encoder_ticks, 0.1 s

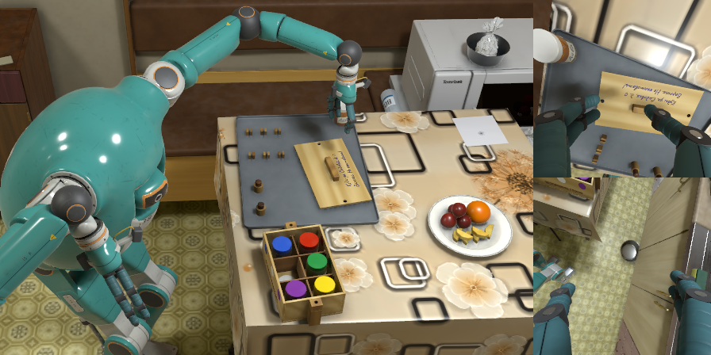R joints -18 89 92 137 113 -106 94, 286 -377 1083, 39 -1 -92, 62 -73 28, 126, tips 0 -75 146, 12 74 147, -12 74 147. L joints 85 94 -67 78 -78 81 -45, 509 531 881, 2 -2 -100, 65 -76 3, 60, tips 0 39 145, 12 -38 146, -12 -38 147. Torso joints 405. Base. Camera 770 -1122 2241, -20 69 -70, 95 31 3
1840,3059,3098,3609,3338,840,3120,126,0,-75,146,12,74,147,-12,74,147,3014,3121,1286,2931,1161,2975,1540,60,0,39,145,12,-38,146,-12,-38,147,405,0,0,2048

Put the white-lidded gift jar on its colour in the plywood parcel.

1840,3060,3098,3609,3338,840,3121,126,0,-75,146,12,74,147,-12,74,147,2989,3126,1292,2828,1181,2982,1393,60,0,39,145,12,-39,146,-12,-39,147,405,0,0,2048
